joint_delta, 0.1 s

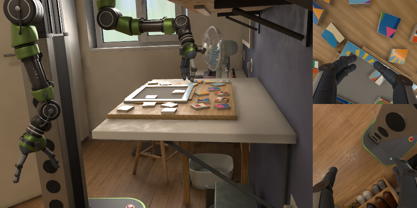R joints -8 -30 41 -25 -49 -19, -105 -266 677, -8 11 -99, 67 74 3, 126, tips 0 -75 146, 12 74 147, -12 74 147. L joints -10 0 88 36 -70 114, 474 91 939, -1 1 -100, 35 -94 -1, 39, tips 0 29 145, 12 -27 146, -12 -27 146. Torso joints 845. Base. Camera 422 -1253 1166, -7 97 -25, 100 6 -5

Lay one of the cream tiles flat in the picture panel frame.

Ri500500500m500500500 L567516480436599664501t500500500i500500500m500500500 B500500500
